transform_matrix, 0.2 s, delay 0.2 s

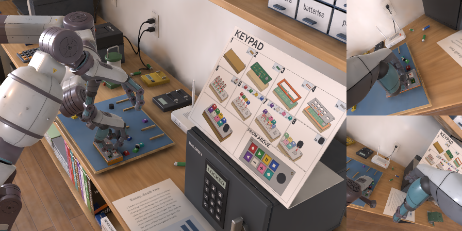R 498 -546 340, 0 0 -100, 100 0 0, 119, tips 21 -14 152, 30 130 154, 6 130 155. L 533 -377 53, -3 -2 -100, -97 -25 4, 0, tips 24 -48 133, 28 -66 135, 9 -56 78. Camera 243 -1536 1018, 34 75 -57, 92 -40 1
right matrix: 0.000 1.000 0.000 0.498 1.000 0.000 0.000 -0.546 0.000 0.000 -1.000 0.340; gripper: 0.119; thumb: 0.021 -0.014 0.152; index: 0.030 0.130 0.154; middle: 0.006 0.130 0.155
left matrix: 0.249 -0.968 -0.034 0.533 -0.968 -0.248 -0.025 -0.377 0.016 0.039 -0.999 0.053; gripper: 0.000; thumb: 0.024 -0.048 0.133; index: 0.028 -0.066 0.135; middle: 0.009 -0.056 0.078

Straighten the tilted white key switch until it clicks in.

right matrix: 0.000 1.000 0.001 0.498 1.000 0.000 0.000 -0.546 0.000 0.001 -1.000 0.340
left matrix: 0.249 -0.968 -0.034 0.533 -0.968 -0.249 -0.025 -0.377 0.015 0.039 -0.999 0.055; index: 0.028 -0.067 0.135; middle: 0.009 -0.055 0.079
